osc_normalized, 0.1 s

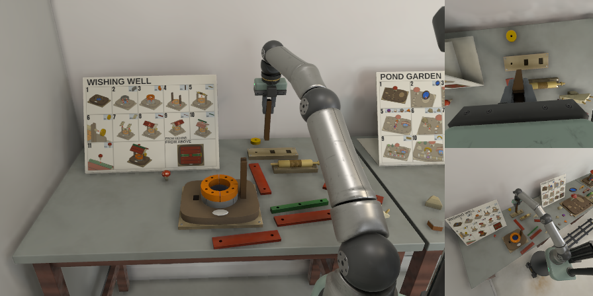R 465 -568 1109, 7 -12 -99, -88 -48 0, 17. Camera 71 585 1611, 40 -78 -48, -89 -45 -1

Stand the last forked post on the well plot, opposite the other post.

[0.086, 0.112, 0.053, 0.000, 0.000, 0.000, 0.87]
